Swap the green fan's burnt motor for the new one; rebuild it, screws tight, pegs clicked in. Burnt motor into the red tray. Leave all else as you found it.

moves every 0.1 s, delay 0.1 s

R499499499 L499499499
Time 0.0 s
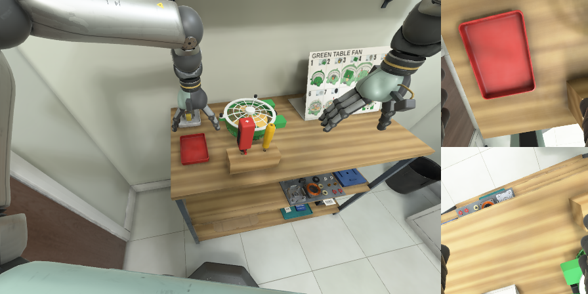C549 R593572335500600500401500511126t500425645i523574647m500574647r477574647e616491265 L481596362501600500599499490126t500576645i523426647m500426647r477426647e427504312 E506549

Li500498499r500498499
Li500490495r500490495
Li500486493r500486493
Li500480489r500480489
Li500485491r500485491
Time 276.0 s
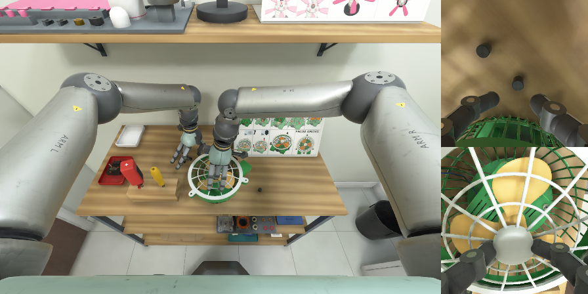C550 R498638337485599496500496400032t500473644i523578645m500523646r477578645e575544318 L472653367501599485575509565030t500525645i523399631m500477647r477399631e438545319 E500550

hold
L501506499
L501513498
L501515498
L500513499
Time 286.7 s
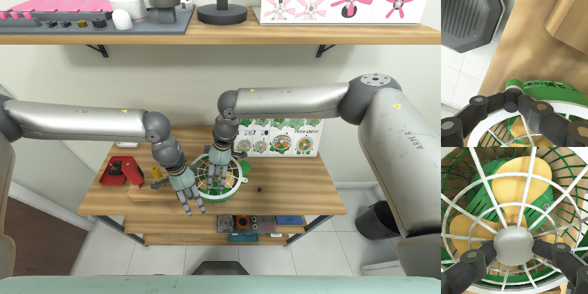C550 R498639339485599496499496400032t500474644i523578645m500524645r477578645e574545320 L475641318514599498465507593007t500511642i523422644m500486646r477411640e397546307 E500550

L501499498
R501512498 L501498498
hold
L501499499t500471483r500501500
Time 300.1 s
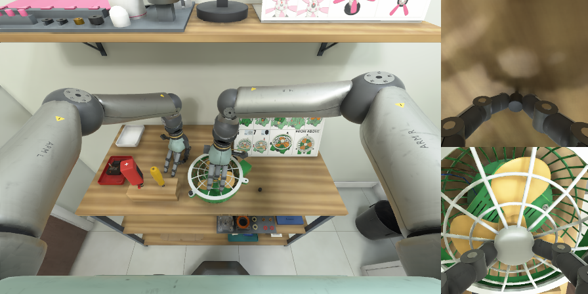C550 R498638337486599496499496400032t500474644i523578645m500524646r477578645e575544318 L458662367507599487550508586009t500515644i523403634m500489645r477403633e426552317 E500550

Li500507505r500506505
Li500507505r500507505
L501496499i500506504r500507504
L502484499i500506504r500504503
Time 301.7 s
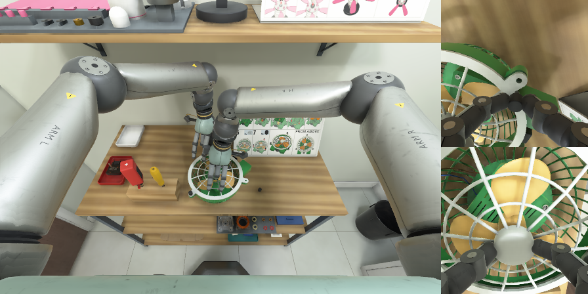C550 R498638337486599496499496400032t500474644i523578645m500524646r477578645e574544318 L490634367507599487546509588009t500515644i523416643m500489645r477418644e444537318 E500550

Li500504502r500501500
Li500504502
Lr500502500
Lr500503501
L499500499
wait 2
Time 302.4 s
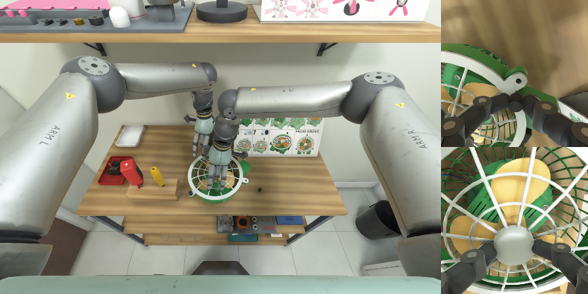C550 R498638337486599496499496400032t500474644i523578645m500524646r477578645e574544318 L490634367507599487546508588009t500515644i523422645m500489645r477422645e444537318 E500550

hold
R499500500500499500500 L500499498
L500500498
R499500500500499500500 L500500498
hold
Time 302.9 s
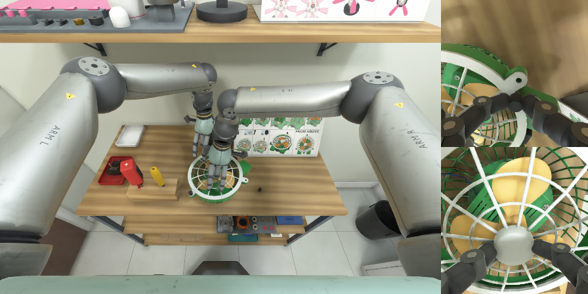C550 R498638338486599496500496400032t500474644i523578645m500524646r477578645e574544318 L490634367507599487546508588009t500515644i523422645m500489645r477422645e444537318 E500550

hold
L500503499499500500500
L501506499
L501507498
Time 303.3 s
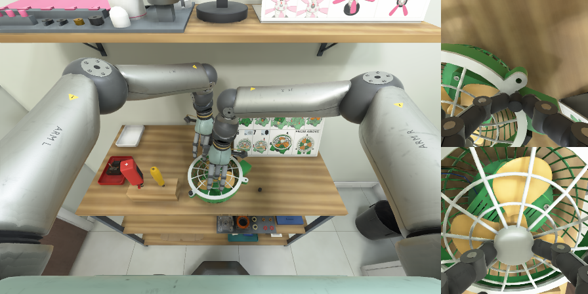C550 R498638338486599496500496400032t500474644i523578645m500524646r477578645e574544318 L490636367507599486546509588009t500515644i523422645m500489645r477422645e445538318 E500550

L500506498
L499504498
L500503499
hold
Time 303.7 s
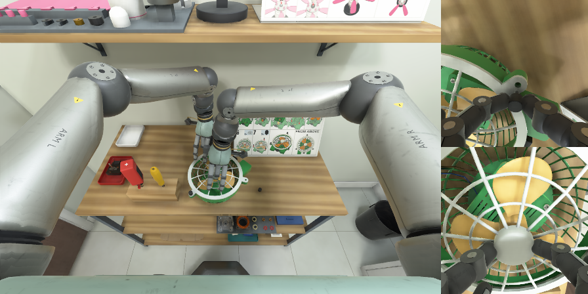C550 R498638338486599496500496400032t500474644i523578645m500524646r477578645e574544318 L490638367507599486546509588009t500515644i523422645m500489645r477422645e445540319 E500550

hold
hold
L498498499
L497494499
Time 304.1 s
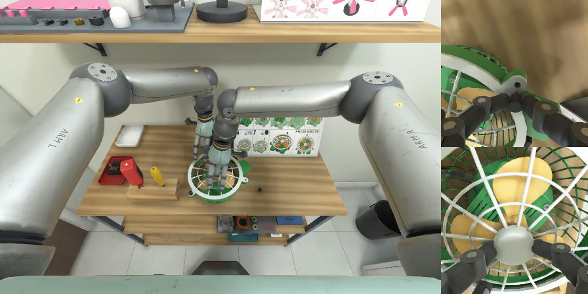C550 R498638338486599496500496400032t500474644i523578645m500524646r477578645e574544318 L490638367507599486546509588009t500515643i523422645m500489646r477422645e445540319 E500550

L496494500
L495496501
L496499500
L498500500
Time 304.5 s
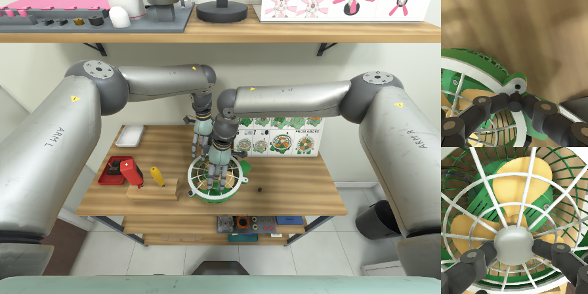C550 R498638338486599496500496400032t500474644i523578645m500524646r477578645e574544318 L489636368507599486546509588009t500515643i523422645m500489646r477422645e444539318 E500550

L499501499
hold
hold
hold
L500501498
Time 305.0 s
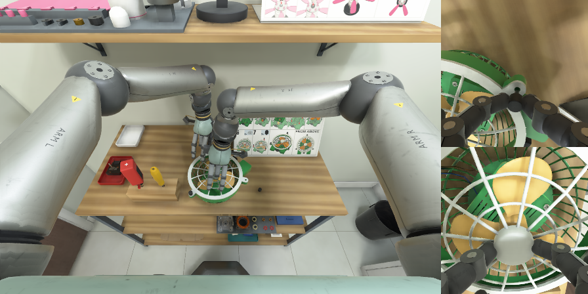C550 R498638338486599496500496400032t500474644i523578645m500524646r477578645e574544318 L488637368507599486546509588009t500515643i523422645m500489646r477422645e444539318 E500550

L500503498
L499505498
L499505499
hold
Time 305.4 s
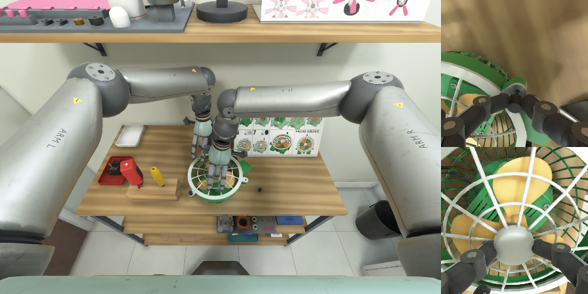C550 R498638338486599496500496400032t500474644i523578645m500524646r477578645e574544318 L488638368507599486546509588008t500515643i523422645m500489646r477422645e444540319 E500550

hold
hold
L502495497
L504490496
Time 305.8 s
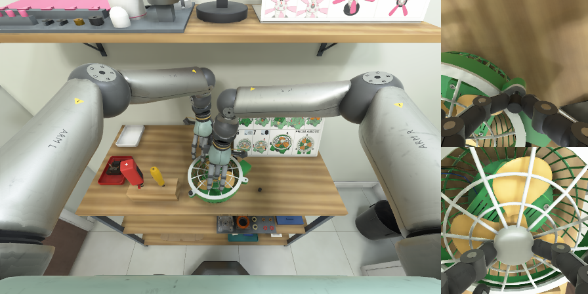C550 R498638338486599496500496400032t500474644i523578645m500524646r477578645e574544318 L488639368507599486546509588008t500515643i523422645m500489646r477422645e445540319 E500550

L505487496t500489496m500518491
L504489496t500494498i500501500m500511495r500501501
L502493497t500496499m500509496
Lt500495499
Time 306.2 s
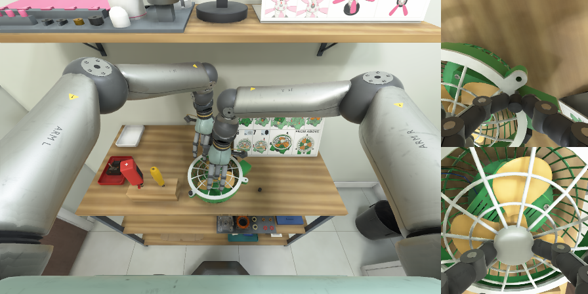C550 R498638338486599496500496400032t500474644i523578645m500524646r477578645e574544318 L490634367507599486546509588010t500516644i523423645m500488646r477423645e444537318 E500550

hold
hold
L499505498501499500500
L498509498503499499500
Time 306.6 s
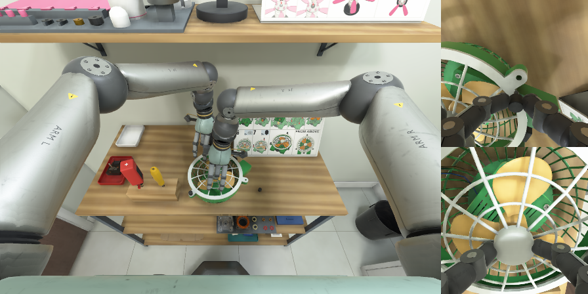C550 R498638338486599496500496400032t500474644i523578645m500524646r477578645e574544318 L490635367507599487545509589010t500516645i523423645m500489646r477423646e444538318 E500550

L498509499
L499506499
L501505498
L501503498
